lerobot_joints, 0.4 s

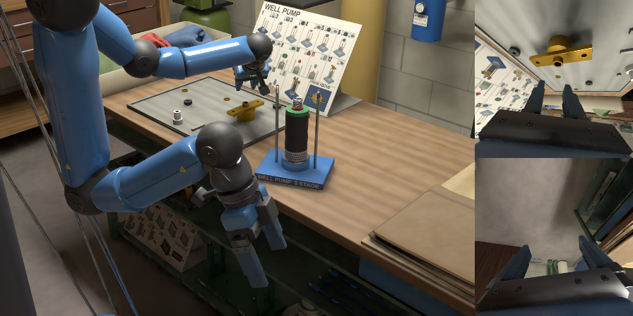R joints 54 -7 133 2 -105 -5, 293 -495 155, 24 -27 -93, 75 66 0, 94. L joints -7 36 58 -42 -88 82, 675 294 120, 16 65 -74, -97 24 0, 36. Torso joints 707. Base. Camera -105 -1170 794, 40 78 -49, 89 -46 -2
{"right_j1.pos": 53.9, "right_j2.pos": -7.2, "right_j3.pos": 133.1, "right_j4.pos": 2.1, "right_j5.pos": -104.7, "right_j6.pos": -4.6, "right_grip.pos": 100, "left_j1.pos": -6.8, "left_j2.pos": 36.1, "left_j3.pos": 58.1, "left_j4.pos": -41.7, "left_j5.pos": -88.5, "left_j6.pos": 81.6, "left_grip.pos": 38, "t1.pos": 707.4, "forward.pos": 0.0, "left.pos": 0.0, "turn_left.pos": 0.0}

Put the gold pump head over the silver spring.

{"right_j1.pos": 53.9, "right_j2.pos": -7.2, "right_j3.pos": 133.1, "right_j4.pos": 2.1, "right_j5.pos": -104.7, "right_j6.pos": -4.6, "right_grip.pos": 100, "left_j1.pos": -6.9, "left_j2.pos": 36.1, "left_j3.pos": 57.2, "left_j4.pos": -41.6, "left_j5.pos": -87.7, "left_j6.pos": 82.2, "left_grip.pos": 38, "t1.pos": 707.4, "forward.pos": -0.1, "left.pos": -0.1, "turn_left.pos": 0.0}
